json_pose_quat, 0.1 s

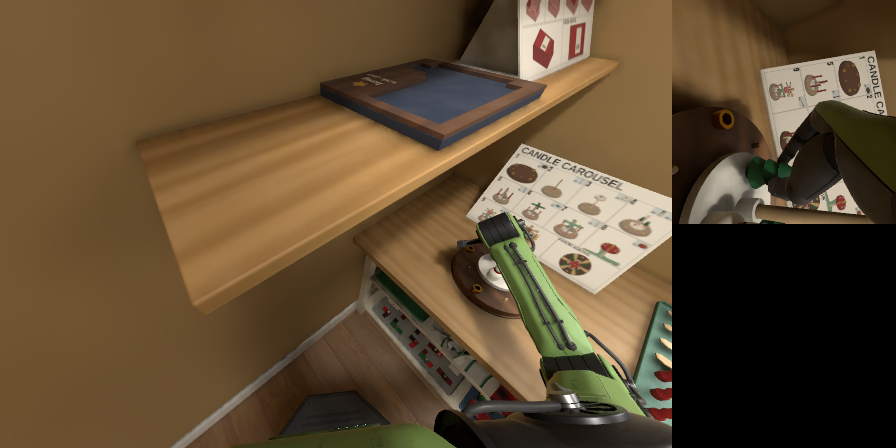R 477 -538 101, -22 -52 -82, 89 -45 4, 8, tips 16 30 124, 16 61 126, 7 44 68, -10 41 60. Base. Camera 129 -8 642, 68 -6 -73, -9 -100 0
{"arm": {"position": [0.477, -0.538, 0.101], "rotation": [0.174, 0.816, 0.495, -0.243], "gripper": 0.008, "thumb": [0.016, 0.030, 0.124], "index": [0.016, 0.061, 0.126], "middle": [0.007, 0.044, 0.068], "ring": [-0.010, 0.041, 0.060]}, "base": [0.000, 0.000, 0.000]}

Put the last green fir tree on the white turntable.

{"arm": {"rotation": [0.174, 0.816, 0.494, -0.244], "thumb": [0.016, 0.028, 0.124]}}
